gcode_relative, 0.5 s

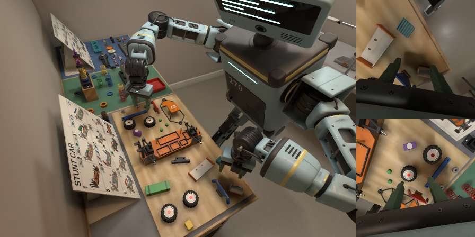R 536 -192 141, 0 -1 -100, 69 -72 0, 54. L 342 249 76, 0 -1 -100, -67 75 -1, 66. Base. Camera 709 437 742, -35 -59 -73, -88 47 4

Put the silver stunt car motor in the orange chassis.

T1 G91 G1 X-0.1 Y-0.1 Z-0.7 A0.1 B0.1 C-0.4 S54.0
T2 G91 G1 X1.1 Y19.6 Z-0.1 A0.2 B0.1 C0.3 S65.6
